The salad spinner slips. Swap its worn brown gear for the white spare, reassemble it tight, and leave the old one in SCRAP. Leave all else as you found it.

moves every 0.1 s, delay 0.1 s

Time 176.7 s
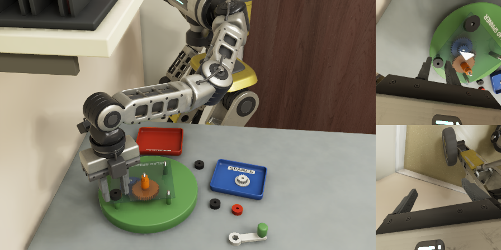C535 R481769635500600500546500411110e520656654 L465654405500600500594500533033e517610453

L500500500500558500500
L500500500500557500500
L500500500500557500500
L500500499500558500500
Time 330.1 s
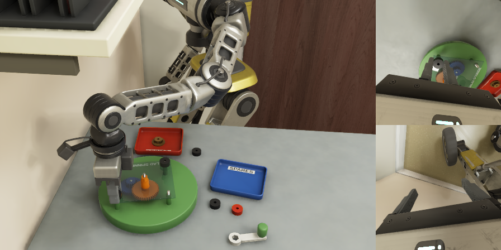C535 R481769635500600500546500411110e520656654 L465654405500600500519500598024e517611453

L500500500500558500500
L500500500500558500500
L500500500500557500500
L500500500500557500500
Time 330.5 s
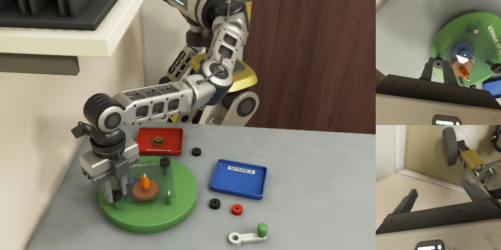C535 R481769635500600500546500411110e520656654 L465654405500600500587500549024e517610453

L500500500500558500500
L500500500500558500500
L500500500500558500500
L500500500500557500500
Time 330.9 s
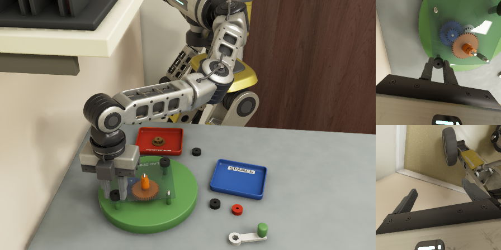C535 R481769635500600500546500411110e520656654 L465654405500600500589500455024e518608452

L500500500500557500500
L500500500500558500500
L500500500500558500500
L500500500500558500500
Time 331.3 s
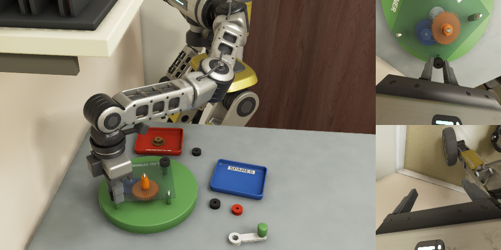C535 R481769635500600500546500411110e520656654 L465655405500600500533500406024e518607452

L500500500500558500500
L499500500500557500500
L500500500500557500500
L500500500500558500500
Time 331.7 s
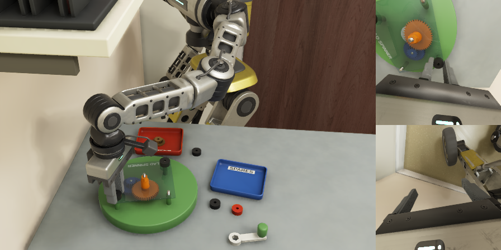C535 R481769635500600500546500411110e520656654 L465655405500600500440500420024e518607452

L500500500500558500500
L500500500500558500500
L500500500500558500500
L500500500500556500500
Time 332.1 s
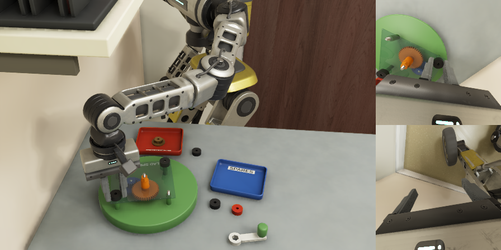C535 R481769635500600500546500411110e520656654 L465655404500600500400500495024e519606452

L500500500500538500500
L500500500500515500500
hold
hold
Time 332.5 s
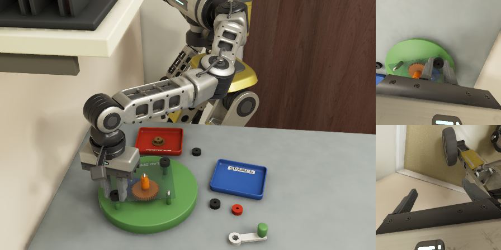C535 R481769635500600500546500411110e520656654 L465655404500600500404500529024e519606452

L500500500500500500510
L500500500500500500509
hold
hold
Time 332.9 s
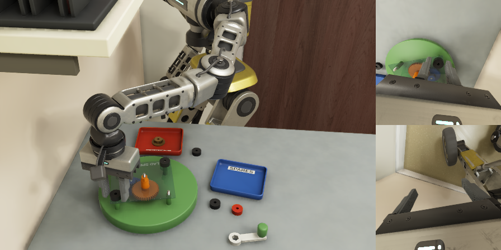C535 R481769635500600500546500411110e520656654 L465655405500600500404500529033e519606452

L500500500500491500500
L500500500500468500500
L500499500500450500500
L500499500500444500500
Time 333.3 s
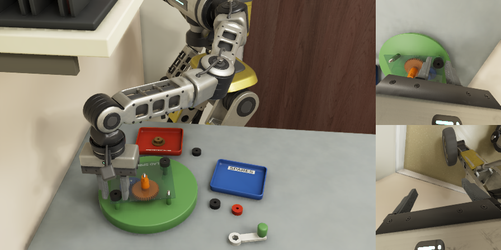C535 R481769635500600500546500411110e520656654 L465654404500600500403500476033e518606452

L500500500500443500500
L500501500500442500500
L500500500500442500500
L500500500500442500500e498506501
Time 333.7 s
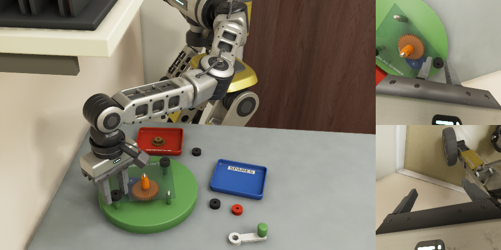C535 R481769635500600500546500411110e520656654 L465654404500600500447500415033e518606452

L500500500500443500500
L500500500500443500500
L500500500499442500500
L500500500500442500500
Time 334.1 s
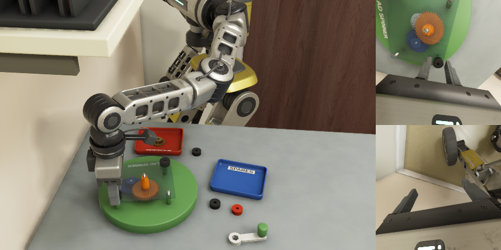C535 R481769635500600500546500411110e520656655 L465654405500600500541500409033e518608452

L500500500500443500500
L500500500500443500500
L500500500500442500500
L500500500500442500500
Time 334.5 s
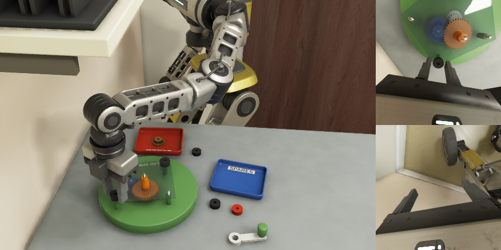C535 R481769635500600500546500411110e520656655 L465654404500600500593500462033e518609453

L500500500500443499500
L500500500500443499500
L500500500500442500500
L500501500500442500500
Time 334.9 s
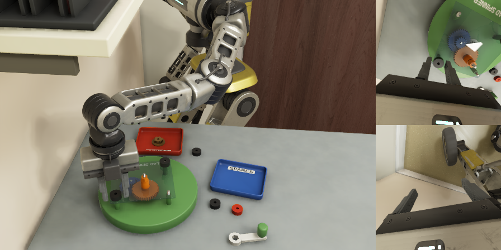C535 R481769635500600500546500411110e520656655 L465654404500600500583500556033e517610453

L500500500500443500500
L499500501500443500500
L500500500500442500500
L500500500500442500500
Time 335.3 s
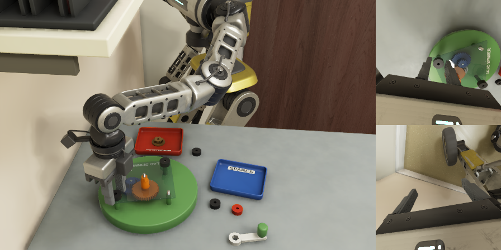C535 R481769635500600500546500411110e520656655 L464654404500600500521500598033e517611453

L500500500500452499500
L500500500500474500500
hold
L501500500500499500500
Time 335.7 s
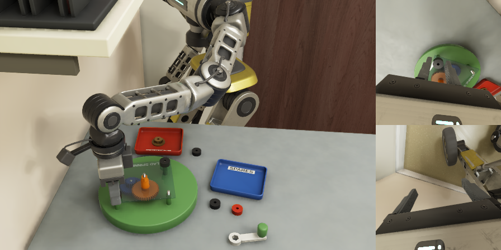C535 R481769635500600500546500411110e520656655 L465654404500600500476500597033e516611453

hold
hold
L500500500500500500467
hold
hold
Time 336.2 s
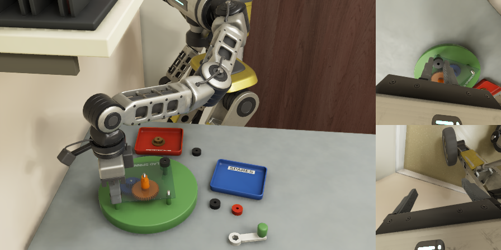C535 R481769635500600500546500411110e520656655 L465654405500600500476500597024e516611453

hold
L500500500500510500500
L500500500500532500500
L500500500500550500500
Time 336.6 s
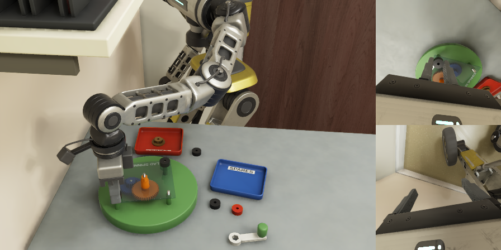C535 R481769635500600500546500411110e520656655 L465654405500600500508500600024e517611453

L500500500500556500500
L500500500500557500500
L500500500500558500500
L500500500500558500500
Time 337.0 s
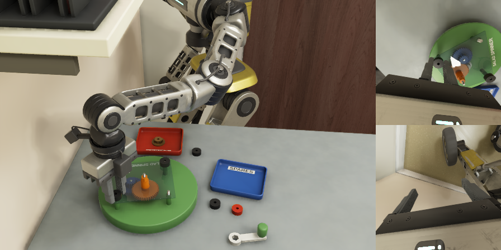C535 R481769635500600500546500411110e520656655 L465654405500600500581500558024e517610453

L500500500500557500500
L500500500500557500500
L500500500500558500500
L500500500500558500500
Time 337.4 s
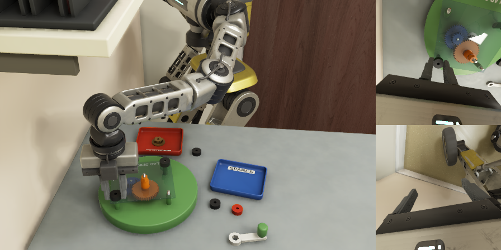C535 R481769635500600500546500411110e520656655 L465654405500600500599500486024e518609452

L500500500500558500500
L500500500500557500500
L500500500500557500500
L500500500500558500500
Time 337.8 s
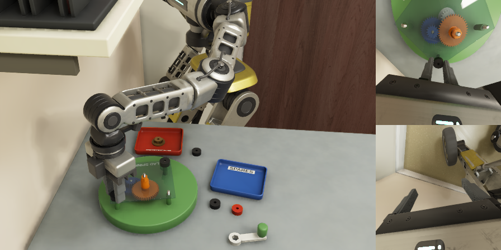C535 R481769635500600500546500411110e520656655 L465655405500600500544500410024e518608452

L500500500500558500500
L500500500500558499500
L500500500500558499500
L500500500500557500500
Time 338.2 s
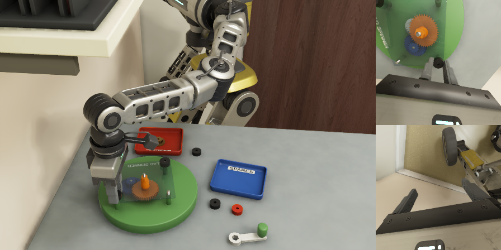C535 R481769635500600500546500411110e520656655 L465655405500600500459500409024e518607452

L500500500500557500500
L500500500500558500500
L500500500500558500500
L500500500500558500500
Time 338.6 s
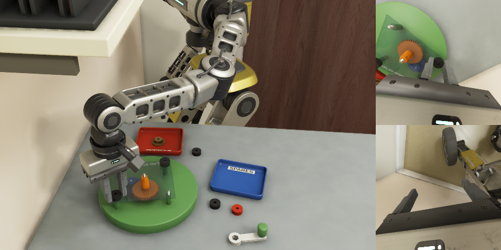C535 R481769635500600500546500411110e520656655 L465655405500600500407500463024e519606452

L500500500500558500500
L500500500500548499500
L500500500500526499500
hold
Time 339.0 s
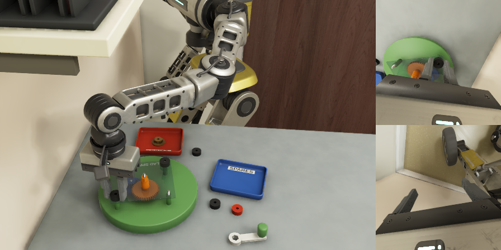C535 R481769635500600500546500411110e520656655 L465655405500600500404500528024e519606452

hold
L500500500500500500510
L500500500500500500509
L500500500500498499500
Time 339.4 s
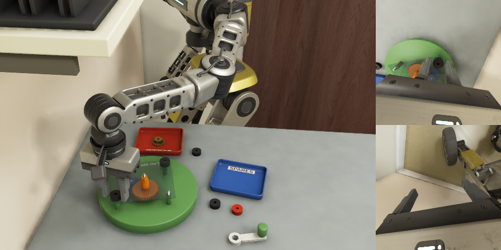C535 R481769635500600500546500411110e520656655 L465655405499600500404499528034e519606452

L500500500500480499500
L500500500500458500500
L500500500500446500500
L500500500500443500500
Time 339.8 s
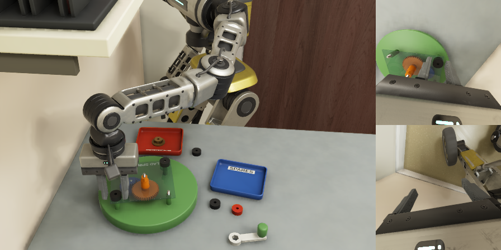C535 R481769635500600500546500411110e520656655 L465655405500600500403500476033e518606452

L500500500500442500500e498505501
L500500500500442500500
L500501500500442500500
L500500500500443500500
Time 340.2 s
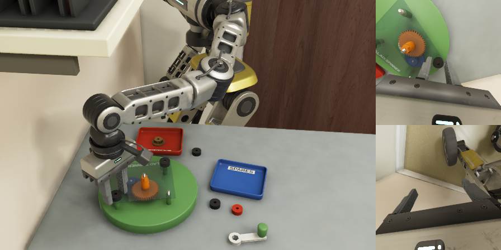C535 R481769635500600500546500411110e520656654 L465655404500600500456500410033e518607452

L500500500500443500500
L500500500500442500500
L500500500499442500500
L500500500499443500500
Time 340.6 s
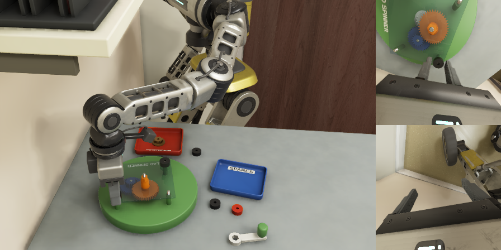C535 R481769635500600500546500411110e520656654 L464655405500600500541500409033e518608452

L500500500500443500500
L500500500500442500500
L500500500500442500500
L500500500500443500500
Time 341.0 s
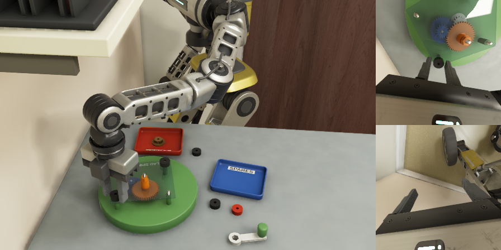C535 R481769635500600500546500411110e520656654 L465655404500600500596500473033e517609453

L500500500500443500500
L500500500500442500500
L500500500500442500500
L500500500500443500500
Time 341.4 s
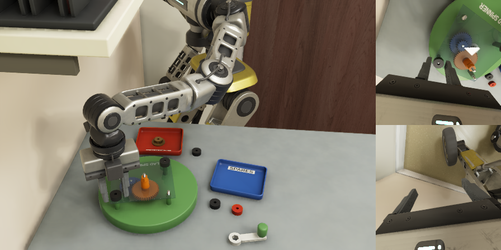C535 R481769635500600500546500411110e520656654 L465655404500600500583500556033e517610453

L500500500500443500500
L500500500500442500500
L500500500500442500500
L500500500500444500500
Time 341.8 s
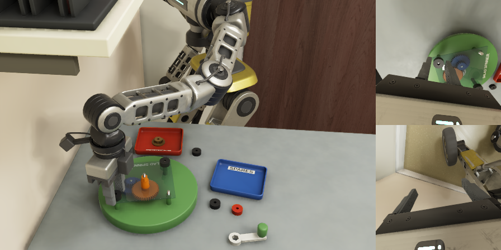C535 R481769635500600500546500411110e520656654 L465654404500600500500500600033e517610453

L500500500500462500500
L500500501500485500500
hold
hold
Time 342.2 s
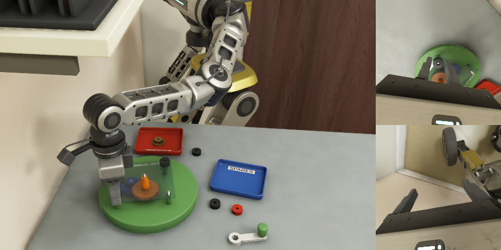C535 R481769635500600500546500411110e520656654 L465655405500600500476500597033e517611453

L500500500500500500467
hold
hold
hold
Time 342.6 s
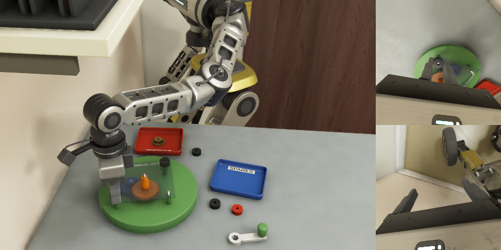C535 R481769635500600500546500411110e520656654 L465655405500600500476500597024e517611453

L500500500500502500500
L500500500500520500500
L500500500501543500500
L500500500501555500500
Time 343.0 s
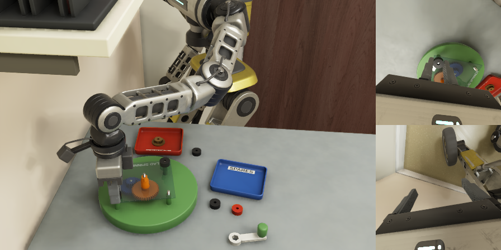C535 R481769635500600500546500411110e520656654 L465655405500600500519500598024e517610453

L500500500500557500500
L500500500500557500500
L500500500500558500500
L500500499500558500500
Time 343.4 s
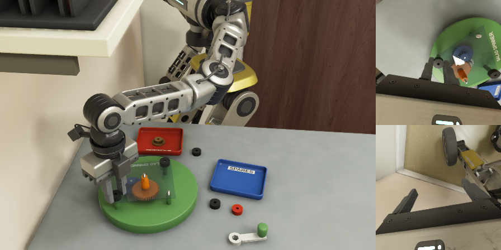C535 R481769635500600500546500411110e520656654 L465655405500600500581500558024e518609453

L500500499500557500500
L500500499500557500500
L500500500500558500500
L500500500500558500500
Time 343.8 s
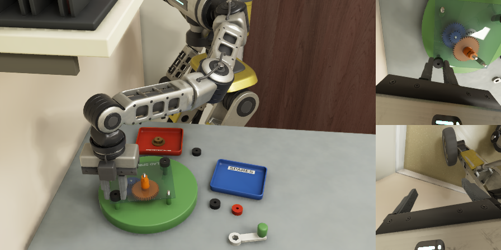C535 R481769635500600500546500411110e520656654 L465655405500600500597500475024e518608452

L500500499500558500500
L500500499500558500500
L500500499500557500500
L500500499500557500500
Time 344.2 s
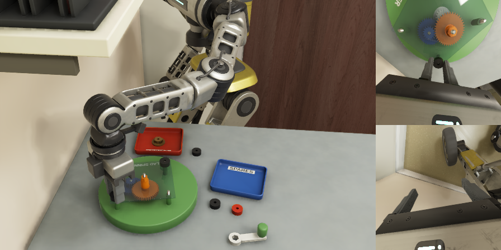C535 R481769635500600500546500411110e520656654 L465655405500600500533500406024e518607452

L500500499500558500500
L500500499500558500500
L500500499500557500500
L500500499500557500500
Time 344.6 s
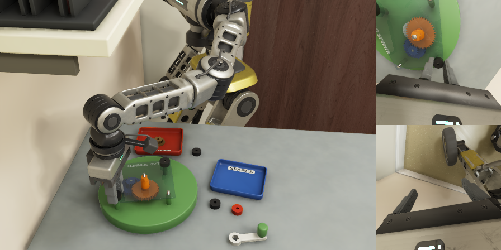C535 R481769635500600500546500411110e520656654 L465655405500600500459500409024e518606452

L500500499500558500500
L500500499500558500500
L500500499500557500500
L500500499500557500500
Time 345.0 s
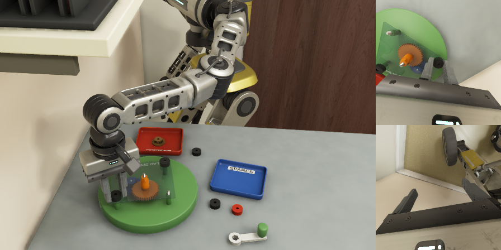C535 R481769635500600500546500411110e520656654 L465655405500600500401500483024e518606452

L500500499500556500500
L500500499500538500500
L500500499500515500500
hold
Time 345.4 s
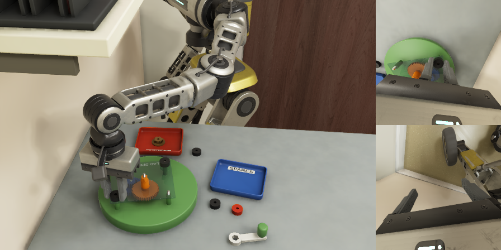C535 R481769635500600500546500411110e520656654 L465655404500600500404500529024e518605452

L500500499500500500500
L500500500500500500510
L500500500500499500509
hold
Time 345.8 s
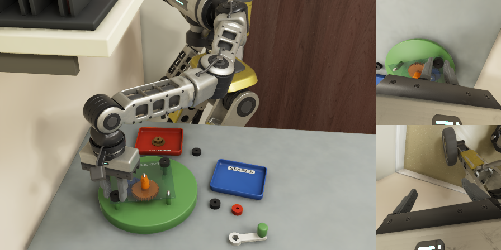C535 R481769635500600500546500411110e520656654 L465655404500600500404500528033e519605452

L500500500500500500500
L500500500500499500500
L500500500500480500500e498504500
L500500500500457500500
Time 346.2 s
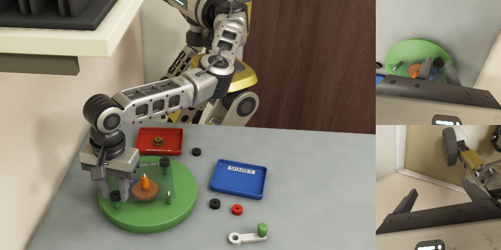C535 R481769635500600500546500411110e520656654 L465655404500600500400500507033e518606452

L500501500500446500500
L500500500500443500500
L500500500500442500500
L500500500500442500500
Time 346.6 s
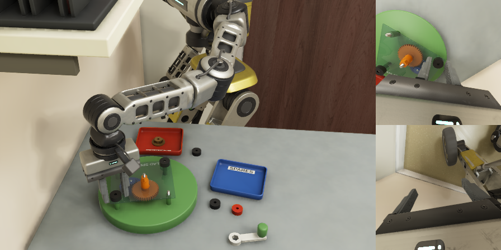C535 R481769635500600500546500411110e520656655 L465655404500600500422500437033e518607452

L500500500500443500500
L500500500500443500500
L500500500500442500500
L500500500500442500500
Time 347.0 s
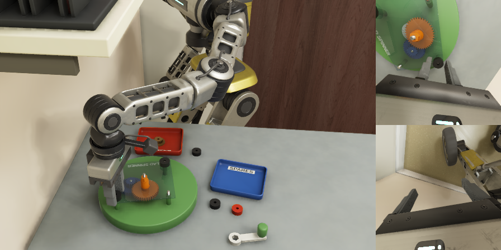C535 R481769635500600500546500411110e520656655 L465655404500600500509500400033e518607452

L499500500500443500500
L500500500500443499500
L500500500500442499500
L500500500499442500500
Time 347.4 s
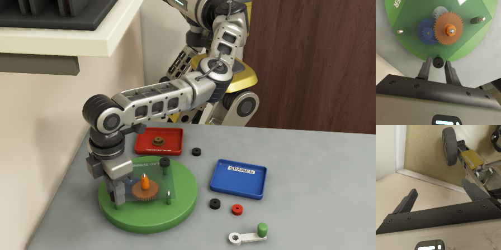C535 R481769635500600500546500411110e520656655 L464655404500600500576500434033e517608453

L500500500499443500500
L501500500500443500500
L500500500500442500500
L500500500500442500500
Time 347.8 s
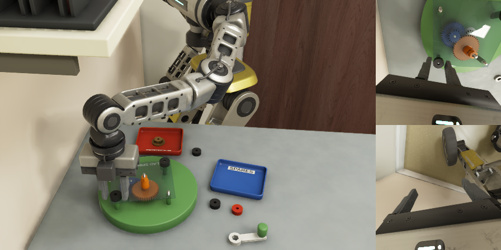C535 R481769635500600500546500411110e520656655 L465655404500600500596500526033e517609453

L500500500500443500500
L500500500500443500500
L500500500500442500500e497506502
L500500500500442500500
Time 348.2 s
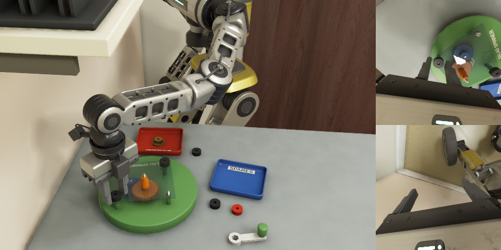C535 R481769635500600500546500411110e520656655 L465655404500600500551500586033e517610453

L500501500500443500500
L500500500500444500500
L500500500500462500500
L500500500500485500500
